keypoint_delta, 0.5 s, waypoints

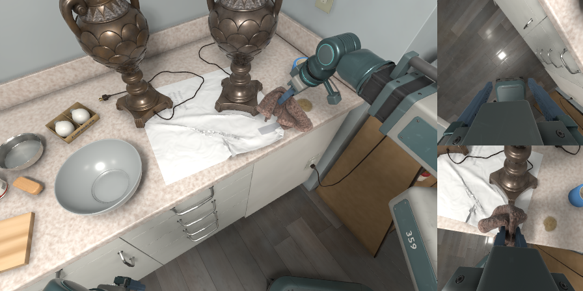R 181 525 526, -24 91 34, 82 0 57, 17. L -185 547 -14, 0 100 0, 10 0 99, 80. Camera 703, -3 83 56, 100 4 0

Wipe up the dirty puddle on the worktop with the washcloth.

R572500593529499526524499503 L500500500
